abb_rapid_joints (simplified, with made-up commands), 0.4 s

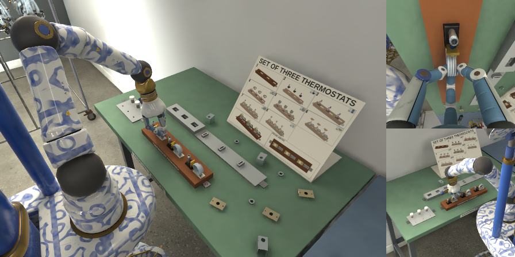R joints -98 35 -62 120 24 47 43, 345 237 906, 11 -20 -97, 93 -32 17, 2, tips 0 -7 147, 7 3 146, -10 6 147. Torso joints 512. Base. Camera 124 -490 1559, 34 68 -65, 89 -46 -2
MoveAbsJ [-98.0,34.6,-61.6,120.2,23.9,47.0,43.1], v10, fine, tool0;
g_MoveTo 1.8;
Set_thumb [0.0,-7.0,146.5];
Set_index [7.3,2.9,145.6];
Set_middle [-10.1,6.3,146.8];
Set_torso [512.5];
Set_base [0.0,0.0,0.0];

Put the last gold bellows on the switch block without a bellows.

MoveAbsJ [-97.6,34.9,-61.1,120.4,24.3,46.4,42.9], v10, fine, tool0;
g_MoveTo 0.0;
Set_thumb [0.0,1.6,142.3];
Set_index [-2.4,-0.8,140.1];
Set_middle [1.9,-3.7,138.8];
Set_base [0.0,-0.1,0.0];
